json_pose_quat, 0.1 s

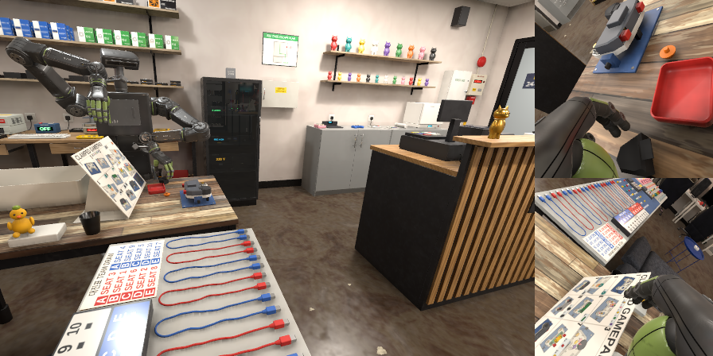R 424 -45 1106, 0 0 -100, 100 0 0, 96, tips 15 -12 123, 21 106 124, 4 106 125, -13 107 122, -28 104 102. L 318 169 784, 0 -1 -100, -71 -70 1, 60, tips 15 -9 125, 24 -85 125, 7 -84 126, -10 -41 66, -21 -40 59. Base. Camera 1747 138 1244, -86 40 -32, 41 91 4
{"right": {"position": [0.424, -0.045, 1.106], "rotation": [0.000, 0.707, 0.707, -0.001], "gripper": 0.096, "thumb": [0.015, -0.012, 0.123], "index": [0.021, 0.106, 0.124], "middle": [0.004, 0.106, 0.125], "ring": [-0.013, 0.107, 0.122], "little": [-0.028, 0.104, 0.102]}, "left": {"position": [0.318, 0.169, 0.784], "rotation": [0.004, 0.923, -0.386, 0.001], "gripper": 0.060, "thumb": [0.015, -0.009, 0.125], "index": [0.024, -0.085, 0.125], "middle": [0.007, -0.084, 0.126], "ring": [-0.010, -0.041, 0.066], "little": [-0.021, -0.040, 0.059]}, "base": [0.000, 0.000, 0.000]}

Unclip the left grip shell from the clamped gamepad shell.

{"left": {"position": [0.322, 0.172, 0.802], "rotation": [0.003, 0.920, -0.392, -0.002], "ring": [-0.010, -0.041, 0.065]}}
